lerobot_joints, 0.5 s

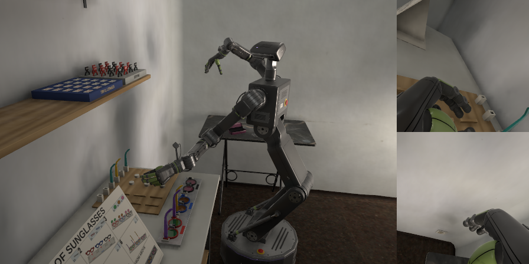R joints 118 43 -78 100 -95 97 -124, 481 -178 452, 0 0 -100, 100 0 0, 96, tips 15 -12 123, 21 106 124, 4 106 125, -13 107 122, -28 104 102. L joints 43 7 98 88 27 -41 2, 362 733 89, 89 34 -32, 35 -94 -1, 21, tips 15 -29 124, 24 -65 125, 6 -65 126, -10 -40 66, -21 -39 59. Torso joints 454. Base. Camera -491 1716 782, 47 -81 -34, -86 -50 1
{"right_j1.pos": 118.3, "right_j2.pos": 43.4, "right_j3.pos": -77.5, "right_j4.pos": 100.3, "right_j5.pos": -95.1, "right_j6.pos": 97.5, "right_j7.pos": -124.1, "right_grip.pos": 100, "right_thumb_x.pos": 15.0, "right_thumb_y.pos": -12.0, "right_thumb_z.pos": 123.1, "right_index_x.pos": 21.1, "right_index_y.pos": 105.6, "right_index_z.pos": 124.2, "right_middle_x.pos": 4.0, "right_middle_y.pos": 106.3, "right_middle_z.pos": 125.3, "right_ring_x.pos": -12.5, "right_ring_y.pos": 106.7, "right_ring_z.pos": 121.6, "right_little_x.pos": -28.1, "right_little_y.pos": 104.4, "right_little_z.pos": 102.2, "left_j1.pos": 43.0, "left_j2.pos": 6.9, "left_j3.pos": 97.8, "left_j4.pos": 87.6, "left_j5.pos": 27.1, "left_j6.pos": -40.8, "left_j7.pos": 1.7, "left_grip.pos": 22, "left_thumb_x.pos": 15.0, "left_thumb_y.pos": -29.0, "left_thumb_z.pos": 124.2, "left_index_x.pos": 23.6, "left_index_y.pos": -64.6, "left_index_z.pos": 125.4, "left_middle_x.pos": 6.2, "left_middle_y.pos": -65.0, "left_middle_z.pos": 125.5, "left_ring_x.pos": -10.2, "left_ring_y.pos": -40.3, "left_ring_z.pos": 65.7, "left_little_x.pos": -21.4, "left_little_y.pos": -39.0, "left_little_z.pos": 59.2, "t1.pos": 454.2, "forward.pos": 0.0, "left.pos": 0.0, "turn_left.pos": 0.0}

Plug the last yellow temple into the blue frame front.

{"right_j1.pos": 118.4, "right_j2.pos": 43.4, "right_j3.pos": -77.5, "right_j4.pos": 100.3, "right_j5.pos": -95.0, "right_j6.pos": 97.6, "right_j7.pos": -124.1, "right_grip.pos": 100, "right_thumb_x.pos": 14.9, "right_thumb_y.pos": -12.0, "right_thumb_z.pos": 123.1, "right_index_x.pos": 21.1, "right_index_y.pos": 105.6, "right_index_z.pos": 124.2, "right_middle_x.pos": 3.9, "right_middle_y.pos": 106.3, "right_middle_z.pos": 125.3, "right_ring_x.pos": -12.6, "right_ring_y.pos": 106.7, "right_ring_z.pos": 121.6, "right_little_x.pos": -28.2, "right_little_y.pos": 104.3, "right_little_z.pos": 102.2, "left_j1.pos": 49.4, "left_j2.pos": 7.0, "left_j3.pos": 92.0, "left_j4.pos": 71.5, "left_j5.pos": 24.7, "left_j6.pos": -23.7, "left_j7.pos": -1.2, "left_grip.pos": 22, "left_thumb_x.pos": 15.1, "left_thumb_y.pos": -28.8, "left_thumb_z.pos": 124.2, "left_index_x.pos": 23.6, "left_index_y.pos": -64.7, "left_index_z.pos": 125.4, "left_middle_x.pos": 6.1, "left_middle_y.pos": -65.1, "left_middle_z.pos": 125.5, "left_ring_x.pos": -10.3, "left_ring_y.pos": -40.2, "left_ring_z.pos": 65.6, "left_little_x.pos": -21.1, "left_little_y.pos": -39.1, "left_little_z.pos": 59.2, "t1.pos": 453.5, "forward.pos": 0.0, "left.pos": 0.0, "turn_left.pos": 0.0}
